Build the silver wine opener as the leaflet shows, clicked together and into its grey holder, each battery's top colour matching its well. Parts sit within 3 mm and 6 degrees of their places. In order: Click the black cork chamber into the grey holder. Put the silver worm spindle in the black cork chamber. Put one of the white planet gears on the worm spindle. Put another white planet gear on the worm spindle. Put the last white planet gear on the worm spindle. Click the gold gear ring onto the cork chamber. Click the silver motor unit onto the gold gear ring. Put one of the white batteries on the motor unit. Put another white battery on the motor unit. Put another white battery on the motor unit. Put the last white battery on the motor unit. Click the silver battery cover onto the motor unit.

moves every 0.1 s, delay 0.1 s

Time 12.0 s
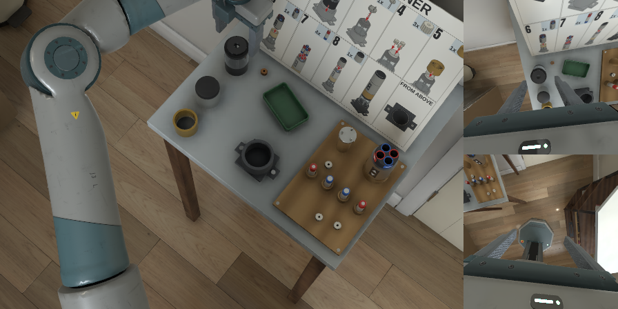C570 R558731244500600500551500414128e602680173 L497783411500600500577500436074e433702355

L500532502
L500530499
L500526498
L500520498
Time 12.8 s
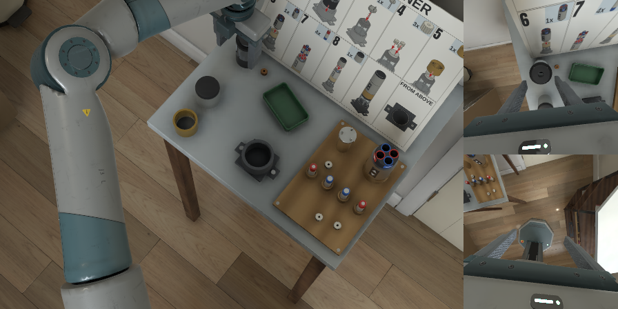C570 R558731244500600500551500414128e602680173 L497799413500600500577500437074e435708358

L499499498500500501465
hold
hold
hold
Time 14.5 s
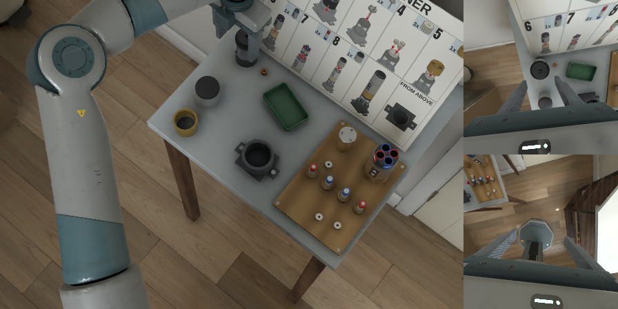C570 R558731244500600500551500414128e602680173 L497789413501600500577500437074e434705356

hold
L499492499
hold
hold
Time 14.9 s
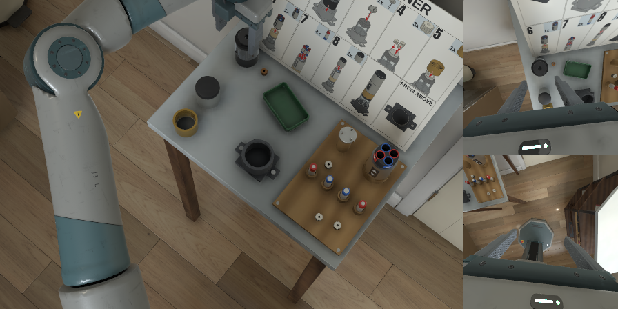C570 R558731244500600500551500414128e602680173 L497783413500600500577500437074e434702355

hold
L505502504500497501500
L511506510500494500500
L515509514500492500500
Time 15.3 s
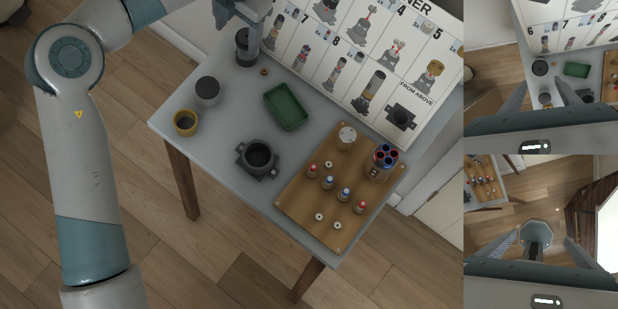C570 R558731244500600500551500414128e602680173 L497783413500600500578500437074e435702356

L515510514501493500500
L511509510501495500500
L508506506
hold
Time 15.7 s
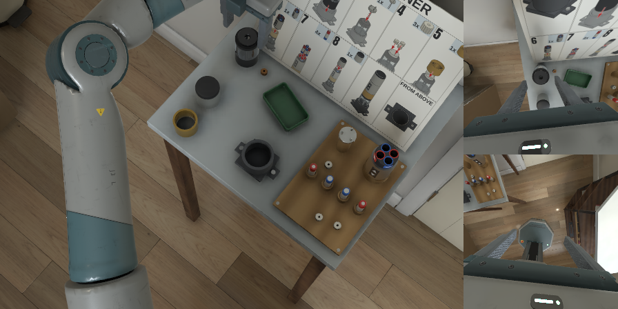C570 R558732244500600500551500414128e602680173 L501786418500600500582500443074e443703357

hold
hold
hold
L499509499
L499518499
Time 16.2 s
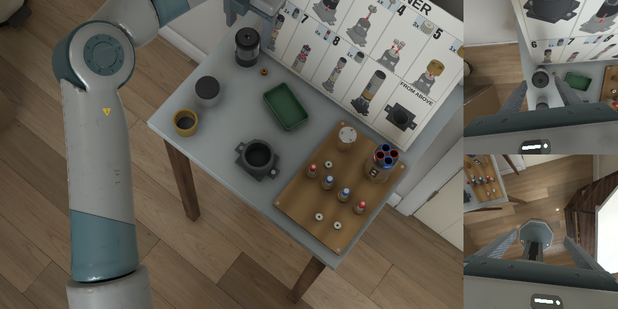C570 R558731244500600500551500414128e602680173 L503787419500600500583500444074e444703358

L499527499
L500529499
L500526498
L500521498e507507503
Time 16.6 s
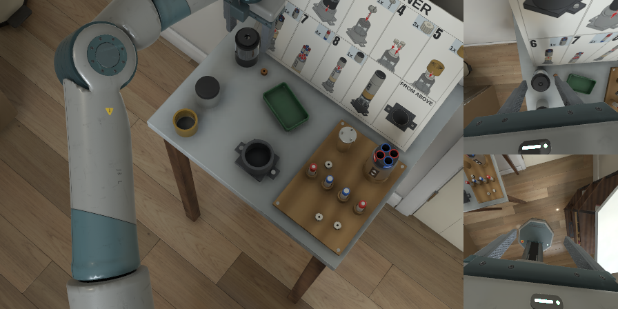C570 R558731244500600500551500414128e602680173 L502794419500600500583500444074e445706359

hold
L500506499
hold
L500499499500499500500
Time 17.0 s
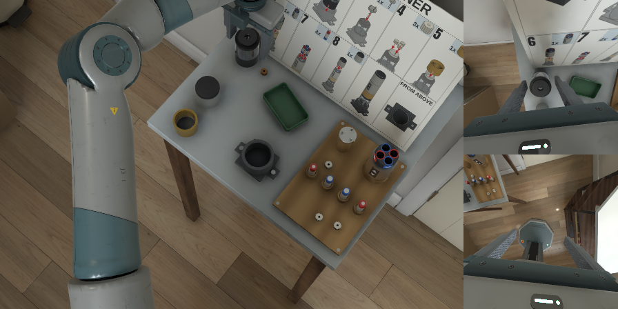C570 R558731244500600500551500414128e602680173 L503800419500600500583500444074e446708359

hold
L499498498500499500465
L499498498500500500500
hold
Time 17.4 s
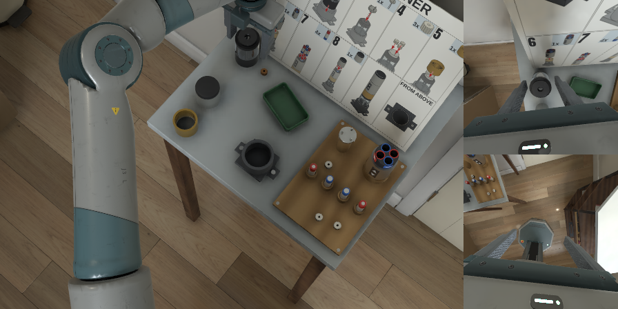C570 R558731244500600500551500414128e601680173 L503800419500600500583500444066e446708359

hold
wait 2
L500484498
L500470496
L501458486
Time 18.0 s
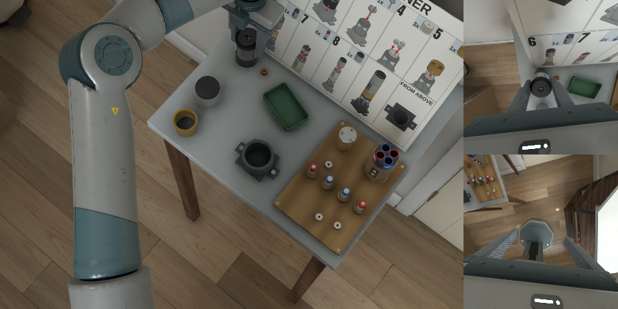C570 R558731244500600500551500414128e601680173 L502799419500600500583500444051e446708359

L501455473
L503460454
L504467440
L506475428
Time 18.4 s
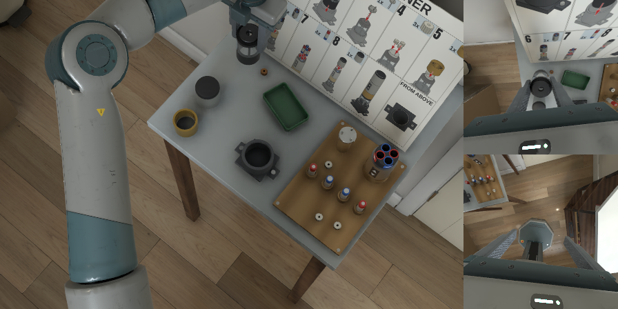C570 R558731244500600500551500414128e602680173 L503787413500600501583500444051e441701356

L506482423
L506489420e478481486
L506493419e483482487
L506498420e489482488
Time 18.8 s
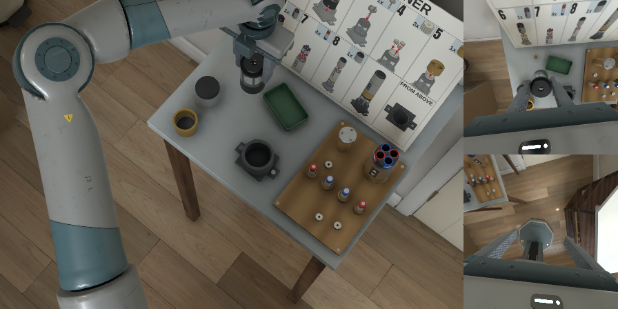C570 R558731244500600500551500414128e602680173 L505781391500600501583501444051e431695351

L506500423
L505503433
L504505445
L503505462
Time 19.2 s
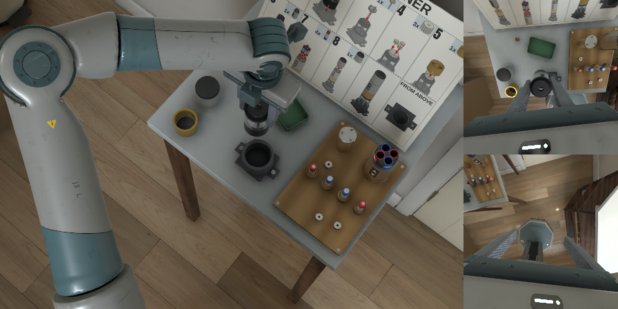C570 R558731244500600500551500414128e602680173 L508781368500600501583501444051e428689348

L502505476
hold
hold
hold
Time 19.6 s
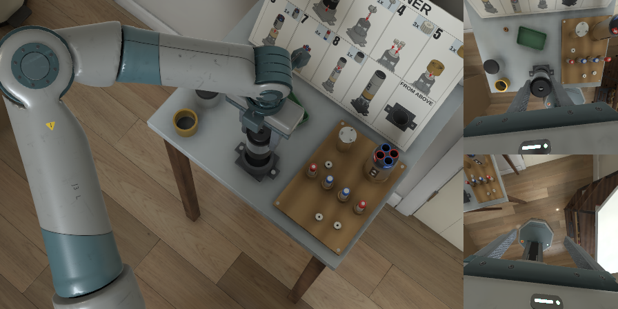C570 R558731244500600500551500414128e602680173 L508783359499600500583501444051e429688347

hold
hold
L499509497
L499518497
L498524497500500499500
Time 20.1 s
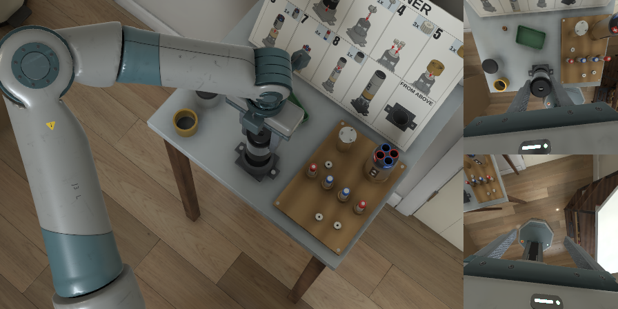C570 R558731244500600500551500414128e602680173 L508783359500600500583500444051e429688347

L499522498
L499514498
hold
hold
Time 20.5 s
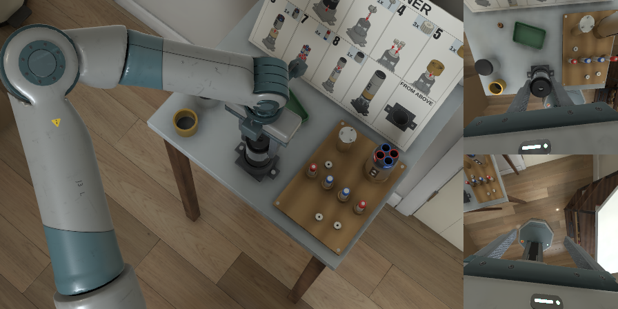C570 R558731244500600500551500414128e602680173 L508790358500600500583500444051e429691349

hold
hold
L500506499
L500512499
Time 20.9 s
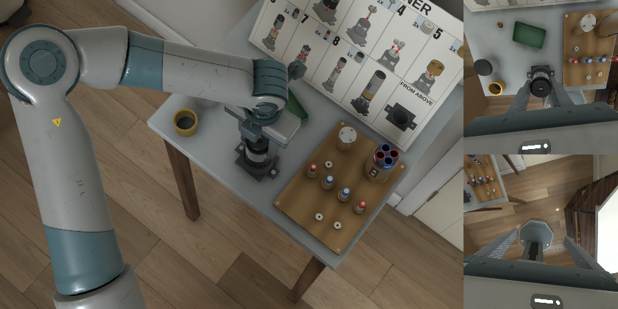C570 R558731244500600500551500414128e602680173 L508791358500600500583500444051e429691349

L500518499
L500519499
L500516499
L499513499
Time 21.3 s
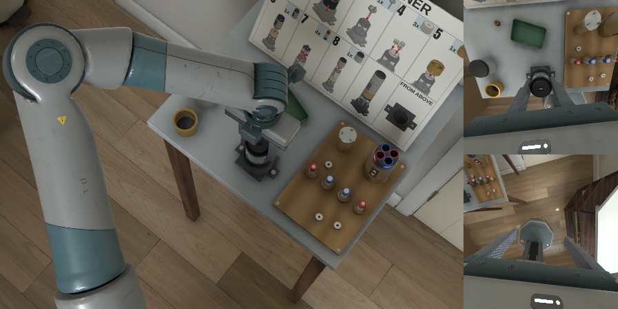C570 R558731244500600500551500414128e602680173 L508796358500600500583500444051e431692350

L499510499
L498510499
L498511499
L499510499
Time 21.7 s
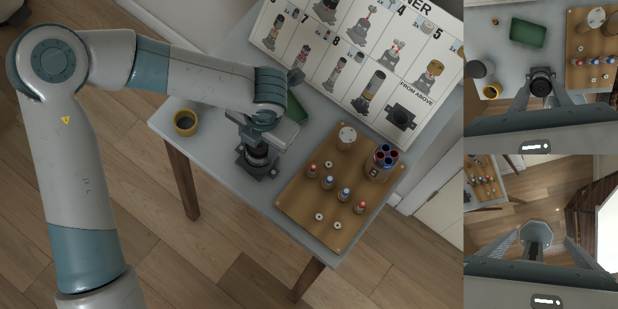C570 R558731244500600500551500414128e602680173 L508798358500600500583500444051e432693351

L499506499
L499503498
L500499498
L500496498
